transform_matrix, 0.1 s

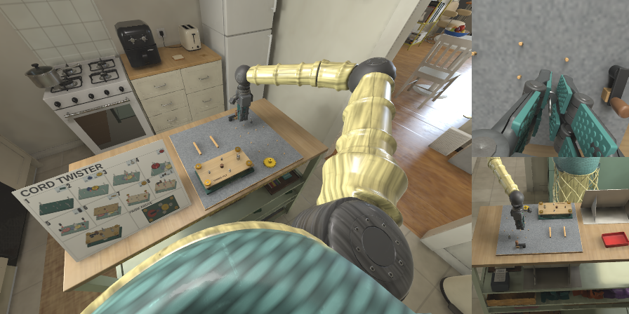R 736 -547 1001, -1 1 -100, 97 -26 -2, 10. Base. Head -36 50. Camera 113 -47 1594, 52 -38 -76, -59 -81 0
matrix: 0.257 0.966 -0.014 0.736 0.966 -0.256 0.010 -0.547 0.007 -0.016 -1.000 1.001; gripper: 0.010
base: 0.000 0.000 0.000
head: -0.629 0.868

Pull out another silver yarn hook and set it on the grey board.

matrix: 0.111 0.994 -0.008 0.753 0.994 -0.111 0.005 -0.572 0.004 -0.008 -1.000 0.996; gripper: 0.000
